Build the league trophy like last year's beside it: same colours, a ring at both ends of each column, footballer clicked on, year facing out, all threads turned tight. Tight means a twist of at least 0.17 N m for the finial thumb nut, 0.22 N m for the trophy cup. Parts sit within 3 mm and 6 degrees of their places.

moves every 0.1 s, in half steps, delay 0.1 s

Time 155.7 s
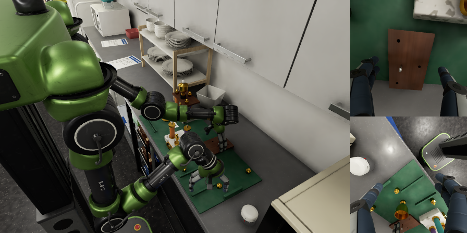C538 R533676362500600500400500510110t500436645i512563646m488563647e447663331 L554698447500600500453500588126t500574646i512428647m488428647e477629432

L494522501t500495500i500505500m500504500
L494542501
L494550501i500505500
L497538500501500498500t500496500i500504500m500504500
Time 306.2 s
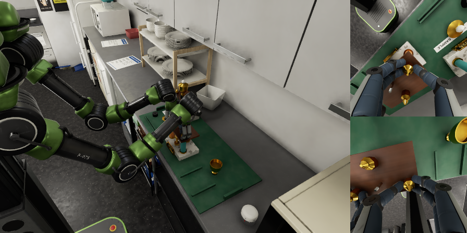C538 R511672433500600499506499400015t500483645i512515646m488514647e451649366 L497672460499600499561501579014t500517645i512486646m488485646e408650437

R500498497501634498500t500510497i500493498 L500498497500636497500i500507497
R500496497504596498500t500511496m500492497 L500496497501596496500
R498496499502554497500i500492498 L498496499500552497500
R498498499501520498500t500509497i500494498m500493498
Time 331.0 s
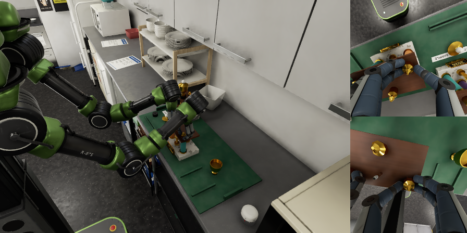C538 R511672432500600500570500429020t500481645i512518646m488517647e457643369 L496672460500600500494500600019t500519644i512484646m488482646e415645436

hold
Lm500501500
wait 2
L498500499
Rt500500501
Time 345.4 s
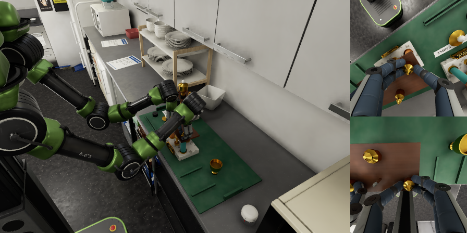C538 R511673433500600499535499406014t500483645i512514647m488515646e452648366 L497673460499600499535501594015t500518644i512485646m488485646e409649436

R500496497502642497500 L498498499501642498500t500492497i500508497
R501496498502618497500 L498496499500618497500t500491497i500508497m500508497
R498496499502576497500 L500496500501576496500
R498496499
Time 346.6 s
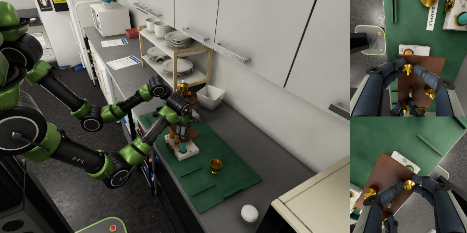C538 R511672432500600499484499401019t500481645i512517647m488516646e446651364 L497672460499600499577501564019t500520645i512484646m488483647e404652438

R497498498500362500500 L497498498502362501500i500499500
R498498499502358501500 L498498499502358501500
R497498500502364501500 L498496499502364501500
R497496500502402501500 L497496500503402500500
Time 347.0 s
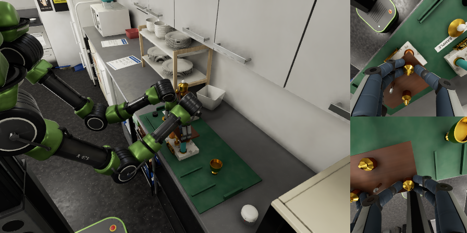C538 R511673432501600499559499419021t500480645i512518647m488517646e455646368 L497673460500600499508501600019t500520645i512484646m488483646e413647436

R496496499502446501500
Lt500499500
Lt500498500
Ri500502500m500501500 L497498500500498500500
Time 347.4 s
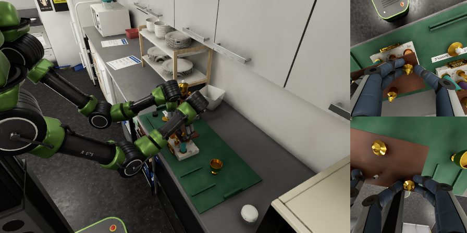C538 R511672432500600500571500429021t500480645i512518647m488517646e457643369 L496672460500600500494500600019t500519645i512483646m488483647e415645436

hold
hold
Rm500501500 Lt500498499m500501499
R497498500500502500500t500505500i500494499m500495500 L497498500500502500500t500499500i500501500m500502499
R497498500500504500500m500495500 L497498500500504500500t500495499i500505499m500506499
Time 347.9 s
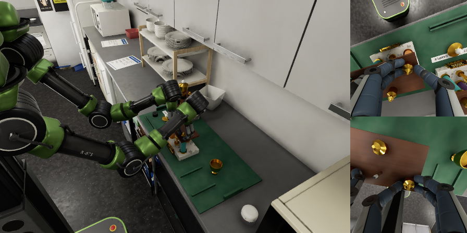C538 R511672432500600500570500429021t500481645i512519647m488518646e457643369 L496672460500600500494500600018t500518645i512483646m488483646e416645436

Rt500499500i500494500 Lt500491497i500508497m500509497
Rt500502499i500499499m500499499 L498498499500504500500t500490496i500509497m500510497
R497500500500526500500t500507497i500496498m500496498 L498498499500526500500i500509497m500510497
R497500500498570499500t500512496i500493497m500493497 L498498499500570500500
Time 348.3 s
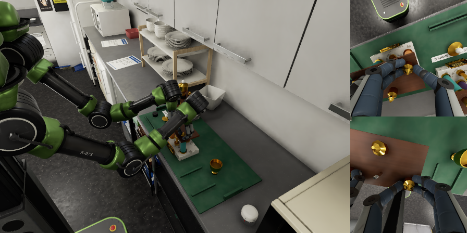C538 R511672432500600500569500428018t500481645i512516647m488516647e457644369 L497672460500600500496500600015t500517644i512485646m488484646e415645436

R499500502498610499500t500513495i500492497m500492497 L498498499500610500500
R500498500500632500500m500492497 L498498499501632498500
R500498497501640498500t500511496 L498498499500640497500i500507498
R500498497501642498500 L498498499500642497500
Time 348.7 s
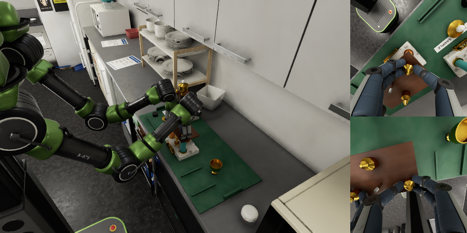C538 R511673433500600499516499401015t500483645i512515646m488515646e450649365 L497672460499600499553501585015t500517644i512486646m488485646e407650437

R500498497502618497500m500492497 L498498499500618497500
R498498499502576497500 L498498499501574496500
L498498499500534497500
hold
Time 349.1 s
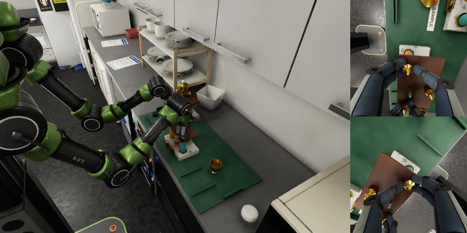C538 R511673433500600500456500410015t500483645i512515646m488515646e444652364 L497672460500600500592500539015t500517644i512486646m488485646e403652439

R498496499500502500500
hold
Rt500508497i500494498m500494498 Lt500493498i500505498m500506498
R498498499500498500500t500503499i500498499m500498499 L498498499500498500500t500498499i500502499m500502499
R498498499500488500500t500499500i500501500m500501500 L497498498500490500500t500501500i500499500m500499500
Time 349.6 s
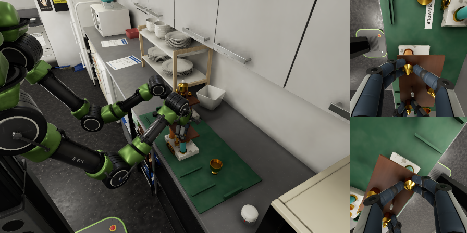C538 R511673433500600500454500411015t500483645i512515646m488515646e444652364 L497672460500600499593500537015t500517644i512485646m488485647e403652439

R497498498500450500500t500498500i500502500m500502500 L497498498500452500500t500502500i500499500m500499500
R497498498500408500500 L496498499500408500500t500501500i500499500
R497498498500376500500 L497498500502376501500
R497498498502362501500 L498498499502362501500
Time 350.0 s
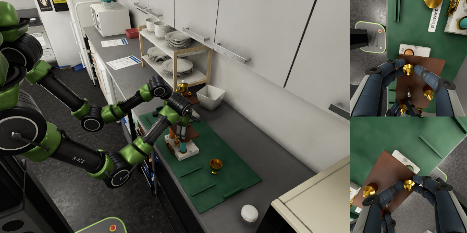C538 R511672433500600499484499401020t500481645i512517646m488517646e448650365 L496672460499600499577501564019t500520644i512484646m488483647e406651437

R498498499502358501500 L498498499502358501500
R498498499502364501500 L498498499503364500500
R497496500502402501500 L497496500503402500500
R496496499502446501500t500501500 L497496500503446500500t500498499
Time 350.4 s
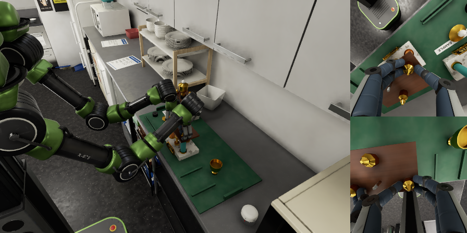C538 R511673432501600499559499419020t500480645i512517646m488517646e456644369 L497673460500600499509501600019t500520644i512484646m488483647e414645436

R496496499 Lt500499500
Rt500502500
Rt500502499
Rt500501500
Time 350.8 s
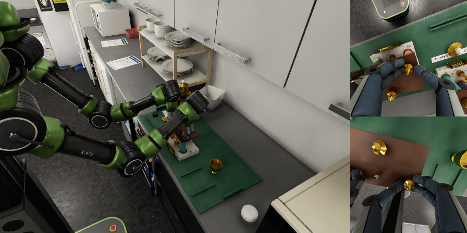C538 R511672432500600500571500429019t500481645i512517646m488517646e457643370 L496672460500600500494500600019t500519644i512483646m488483647e416645436

R498500499500502500500t500499500i500496500m500496500 Lt500497501i500504500
R498500499500504500500 L497500500500504500500
Lt500501500i500499500
R497498500500504500500t500503500i500500499m500500499 L497500500500504500500t500498499i500502499m500505499
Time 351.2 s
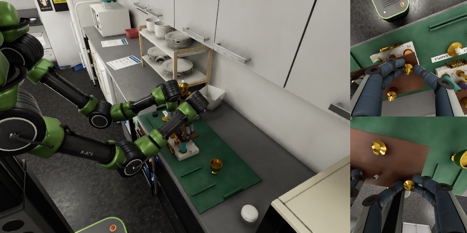C538 R511672432500600500569500428018t500480645i512516646m488515646e457643369 L496672460500600500495500600018t500518646i512484647m488483647e416645436

R497498500500526500500t500508498i500497499m500497499 L497500500500526500500t500493496i500506497m500508497
R497500500498570499500t500512496i500494498m500494498 L498500499500570500500t500491496i500507497
R497500500498610499500i500493498m500493498 L498498499500610500500t500494498i500505498m500505498
R498498499500632500500t500511496i500492497m500492497 L498496499500632500500i500506499m500506499
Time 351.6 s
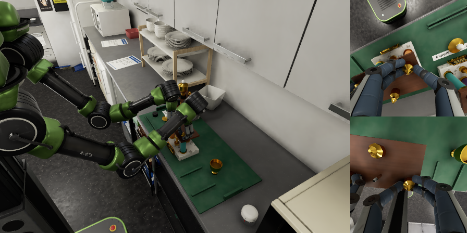C538 R511673433500600499552499415015t500483645i512515646m488515646e454646367 L497673460499600499517501599015t500517644i512485646m488485646e412647436

R498498499501640498500 L498496499500640497500t500493498i500506498m500506498
R498498499501642498500 L498498499500642497500t500491497i500507498m500507498
R500498500502618497500i500493498 L498498499501618496500t500490496i500507497m500508497
R498496499502576497500 L498496499501574496500
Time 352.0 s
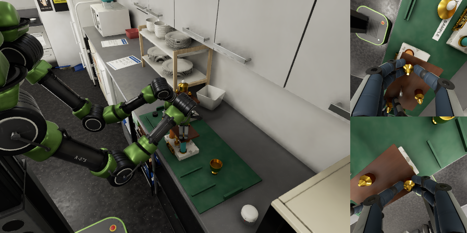C538 R511673433499600499476498403015t500483645i512515646m488515646e446651364 L497673460499600499582501557015t500518644i512485646m488486646e404652438

L498496499500534497500
Lt500490497i500507498
R498498499
hold
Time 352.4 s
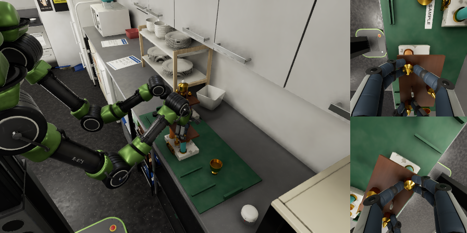C538 R511673433500600500454500411015t500483645i512515646m488515646e444652364 L497673460500600500593500537015t500517644i512485646m488485646e403652439

hold
hold
R498496499
R498496496 L497496498
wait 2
R500496497500498500500t500508497i500494498m500494498 Lt500493497i500506498m500506498
R498496499500488500500t500503499i500498499m500498499 L497496498500490500500t500498499i500502499m500502499
R497496498500450500500t500499500i500501500m500501500 L496496499500452500500t500501500i500499500m500499500
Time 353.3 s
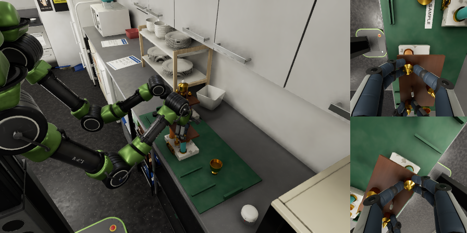C538 R511672433500600499456499410015t500483645i512515646m488515646e444652364 L497672460500600499592500538015t500518645i512485646m488485646e403652439

R497498498500408500500t500498500i500502500m500502500 L496496499502408501500t500502500i500498500m500498500
R497498498500376500500 L496498499502376501500
R497498498502362501500m500501500 L498498499502362501500
R497498498502358501500 L498498499503358500500
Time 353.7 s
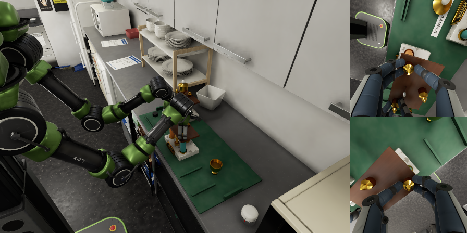C538 R511672432500600499504499400020t500480645i512517646m488517646e450649365 L496672460499600499563501578020t500520645i512484646m488483646e408650437

R497496500502364501500 L498498499503364500500t500499500
R497496500502402501500t500502500 L497496500503402500500
L497496500503446500500
Rt500502499
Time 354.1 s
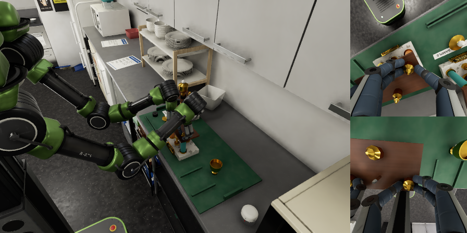C538 R511672432501600500567499426020t500480645i512517646m488517646e457643369 L497672460500600500498500600020t500520645i512483646m488483646e415645436

L496498499t500499500
Lt500498500
hold
hold
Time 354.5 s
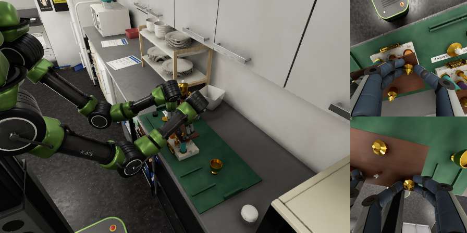C538 R511672432500600500570500429019t500481644i512517646m488517646e457643370 L496672460500600500494500600018t500519645i512483646m488483647e416645436

Rt500501500
L498500499t500499499
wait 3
Rt500498501i500497501m500497501 L497500500t500502501i500503500
Ri500496501 Li500504500
Ri500495500m500496500 Lt500502501
Ri500500499m500494500 Lt500496499i500503499m500504499
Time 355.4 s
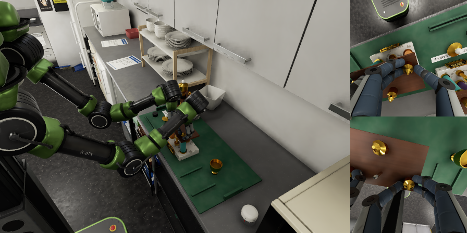C538 R511672432500600500570500429019t500479645i512516647m488515647e457643370 L496672460500600500494500600019t500520645i512485647m488483647e416645436

Rm500494500 Lt500485494i500510496m500512496
Rt500505498i500495498m500496498 Lt500477490i500516493m500518493
Rt500513495i500488496m500491495 L497498500t500484493i500513495m500513495
Rt500520492i500483494m500485493 Lt500484494i500514495m500514495
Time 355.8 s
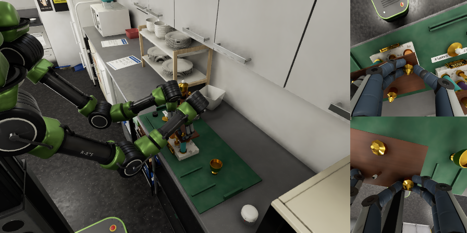C538 R511672432500600500570500429017t500480645i512515646m488513647e457643369 L496673460500600500494500600013t500516644i512486646m488485646e416645436

Rt500519492i500483494m500484493
Rt500517493i500485494m500485493
Rm500486494 Lm500514494
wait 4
L497496500
hold
hold
R497498500500526500500 L497496500500526500500
R497498500500554500500 L497496500498554499500
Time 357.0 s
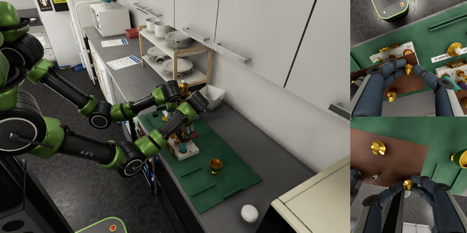C538 R511672432500600500568500427014t500482644i512513646m488512646e457643369 L496672460500600500497500600014t500517644i512487646m488485646e415645436

R497498500500576500500 L497496500498576499500
R497498500500582500500t500519492i500483493m500484493 L497496500500582500500t500483493i500514494m500515494
R497498500500584500500t500521490i500481491m500482492 L498496499501584498500t500480491i500516493m500517493
R497498500500580500500t500524489i500479490m500480491 L498496499501580498500t500478489i500518491m500519492
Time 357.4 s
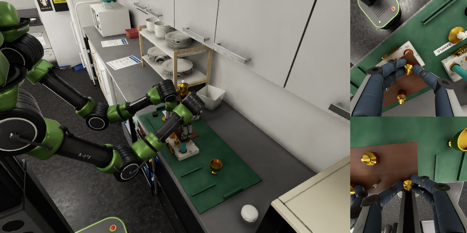C538 R511672432500600499530499405013t500482644i512513646m488512646e452648366 L497672460499600500540501592013t500517644i512486646m488486646e410649436

R497498500503558500500 L498496499501558498500t500477488i500519490m500520491
Li500519491
Lt500477489
R497498500500504500500
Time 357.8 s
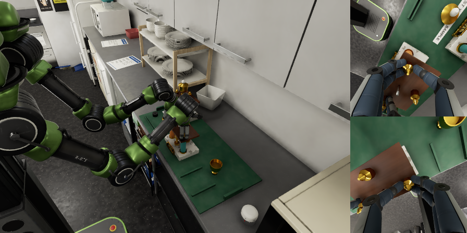C538 R511672432500600500506500400013t500482644i512513646m488512646e449650365 L497673460500600500561500579013t500516644i512487646m488486646e407651437

hold
L497496500500502500500
hold
hold
hold
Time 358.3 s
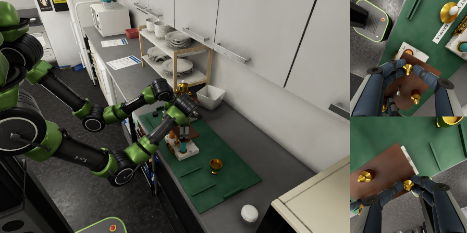C538 R511672432500600499505499400013t500482644i512513646m488512646e449650365 L497673460500600500562500579013t500516644i512487646m488486646e407651437

R497498500500526500500 L498496499498526499500
R497498500500546500500 L498496499498548499500
R497498500501546498500 L498496499498546499500
L496496499501528498500
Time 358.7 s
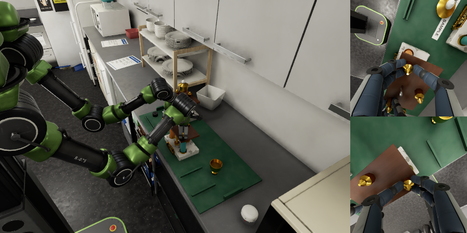C538 R511672432500600499485499401013t500482644i512513646m488512646e447651364 L497673460500600500576500565013t500516644i512486646m488486646e405651438

hold
hold
L497496500500502500500
R498498499500502500500
Rt500523489i500478490m500481492
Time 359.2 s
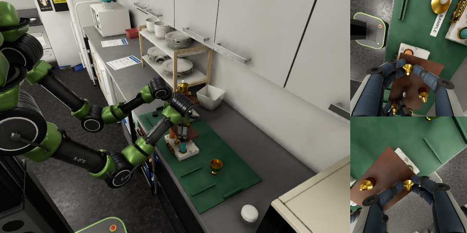C538 R511672432500600499483499402013t500482644i512513646m488512646e447651364 L497673460500600500578500563013t500516644i512486646m488486646e404652438

R498498499500516500500 L497496500500514500500
R498498499500540500500 L498496499500538500500
R497498500500548500500 L498496499500548500500
R497498500501536498500 L498496499500538500500
